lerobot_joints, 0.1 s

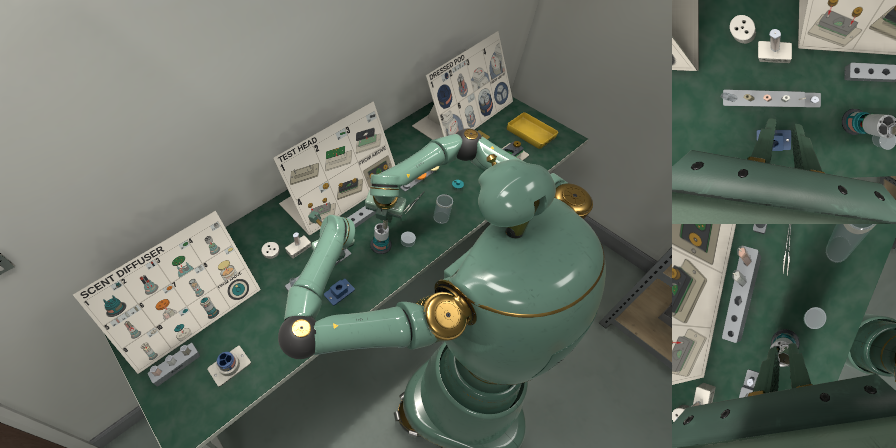R joints 107 -2 -90 86 -137 127 103, 459 42 995, 14 -20 -97, -87 -49 -2, 14. L joints 124 66 -109 128 -122 87 26, 465 263 1004, 34 -7 -94, -21 -98 0, 24. Torso joints 277. Base. Camera -145 656 2090, 50 -35 -79, -63 -78 -6
{"right_j1.pos": 106.6, "right_j2.pos": -1.8, "right_j3.pos": -89.8, "right_j4.pos": 86.3, "right_j5.pos": -137.2, "right_j6.pos": 127.4, "right_j7.pos": 103.0, "right_grip.pos": 13, "left_j1.pos": 124.1, "left_j2.pos": 65.7, "left_j3.pos": -108.6, "left_j4.pos": 128.0, "left_j5.pos": -121.6, "left_j6.pos": 87.3, "left_j7.pos": 25.8, "left_grip.pos": 22, "t1.pos": 277.1, "forward.pos": 0.0, "left.pos": 0.0, "turn_left.pos": 0.0}

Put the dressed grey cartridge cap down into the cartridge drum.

{"right_j1.pos": 106.0, "right_j2.pos": -1.7, "right_j3.pos": -90.1, "right_j4.pos": 86.5, "right_j5.pos": -137.5, "right_j6.pos": 126.9, "right_j7.pos": 103.2, "right_grip.pos": 7, "left_j1.pos": 124.1, "left_j2.pos": 65.7, "left_j3.pos": -108.6, "left_j4.pos": 128.0, "left_j5.pos": -121.6, "left_j6.pos": 87.3, "left_j7.pos": 25.8, "left_grip.pos": 22, "t1.pos": 277.1, "forward.pos": -0.1, "left.pos": -0.1, "turn_left.pos": 0.0}
